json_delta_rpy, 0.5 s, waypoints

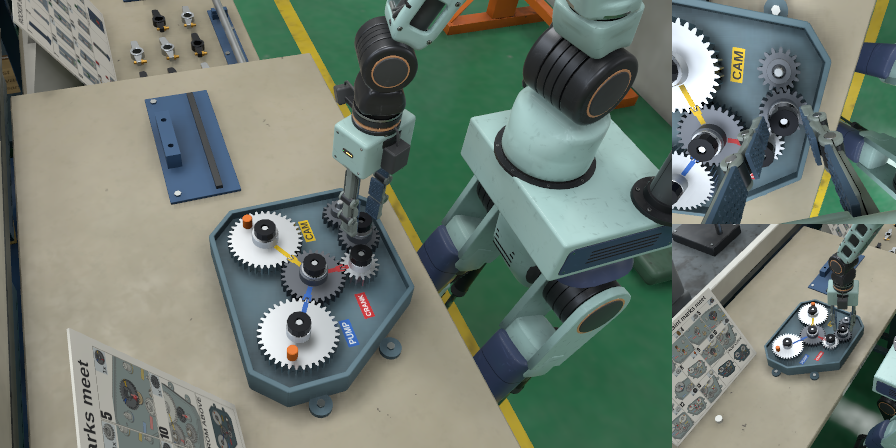R 299 -32 101, 0 0 -100, -91 -41 1, 40. Base. Camera 605 551 828, -27 -60 -75, -94 34 7

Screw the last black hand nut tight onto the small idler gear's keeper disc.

{"arm": {"position": {"x": 0.5, "y": 0.4, "z": 0.0}, "rotation": {"roll": 0.1, "pitch": -0.4, "yaw": 0.1}, "grip": 0.13}, "base": {"forward": 0.0, "left": 0.1, "turn_left": 0.0}}
